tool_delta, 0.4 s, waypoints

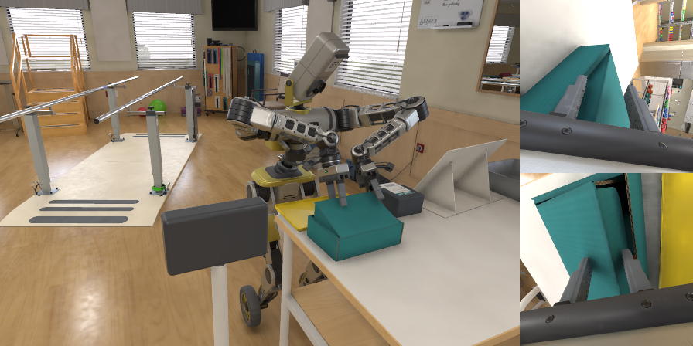R 259 485 1024, 18 90 -40, -37 44 82, 41. L 402 487 1047, 14 49 -86, -30 -81 -51, 52. Base. Camera 1399, 0 35 94, 100 -1 0

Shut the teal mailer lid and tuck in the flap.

R501502504499500500499 L498497503501499499501
